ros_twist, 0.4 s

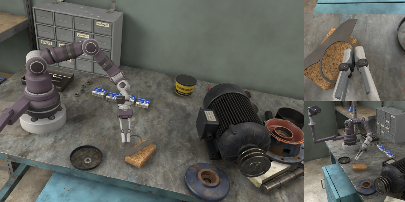R 349 -74 65, 28 -72 -64, -94 -35 0, 2. Camera 483 -769 711, -7 83 -56, 98 17 12

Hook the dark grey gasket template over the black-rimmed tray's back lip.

twist: {linear: {x: -0.063, y: -0.008, z: -0.007}, angular: {x: 0.00, y: 0.00, z: -0.04}}
gripper: {position: 0.000}
